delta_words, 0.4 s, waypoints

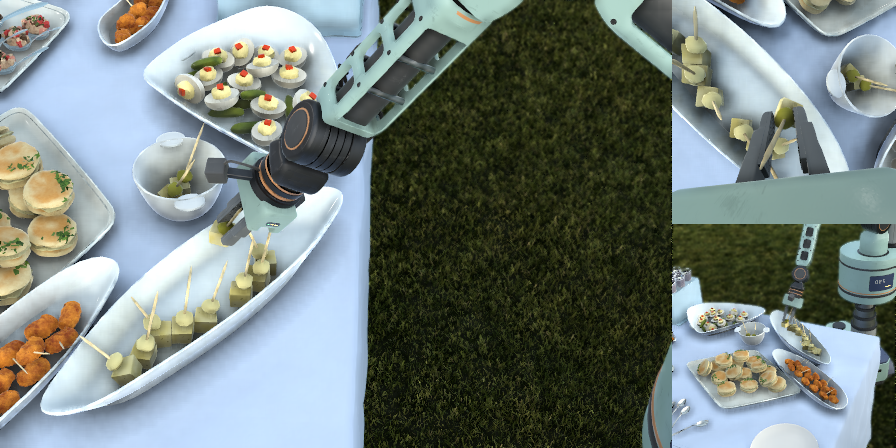R -123 1028 1000, -56 82 13, -23 -30 92, 20. Camera 1866, 2 71 70, 100 -2 0

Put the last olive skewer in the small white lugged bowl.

R left 18 up 34 away 79 tipnear 8 cw 10 tipright 6 close 2
